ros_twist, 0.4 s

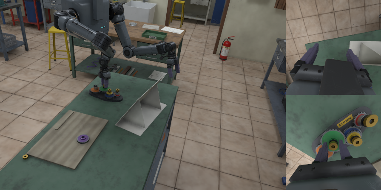R 212 -45 88, 0 0 -100, 97 -25 0, 37. L 609 311 211, 34 0 -94, 0 -100 0, 94. Base. Camera 1355 -1163 1031, -48 69 -54, 79 61 8

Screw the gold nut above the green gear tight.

right_twist: {linear: {x: 0.000, y: -0.001, z: 0.001}, angular: {x: 0.00, y: 0.00, z: 2.23}}
right_gripper: {position: 0.037}
left_twist: {linear: {x: 0.000, y: 0.000, z: 0.000}, angular: {x: 0.00, y: 0.00, z: 0.00}}
left_gripper: {position: 0.094}
cmd_vel: {linear: {x: 0.000, y: 0.000}, angular: {z: 0.000}}
